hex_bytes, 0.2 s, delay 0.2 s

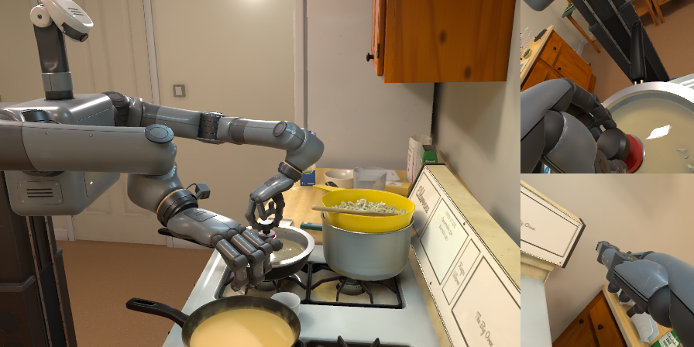R -40 343 600, 30 91 -27, 68 -41 -61, 0, tips 66 95 79, 27 81 104, 6 85 110, -16 79 105. L 1 453 1106, 0 100 0, 96 0 28, 32, tips 17 -22 123, 26 -71 125, 6 -69 124, -13 -42 57. Base. Camera 1507, -1 28 96, 100 3 0

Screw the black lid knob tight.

800800800800800800FFF80080080080080080080080080080080080080C8187FB7F97EB4F7A5280085B80D8007CC80D8007D980E8008177FF800800800
